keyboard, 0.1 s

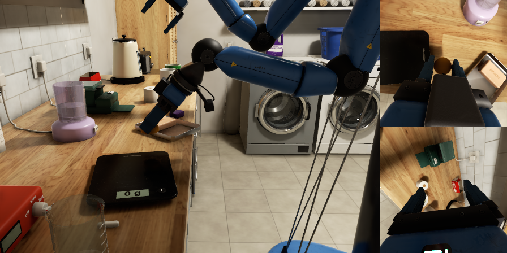R -121 19 1206, -67 74 5, -73 -67 12, 94. L -106 258 767, -65 76 4, 7 1 100, 45. Camera 338, 0 33 94, 100 1 0

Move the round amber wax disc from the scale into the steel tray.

L> d10 f1 w20 e2 x10
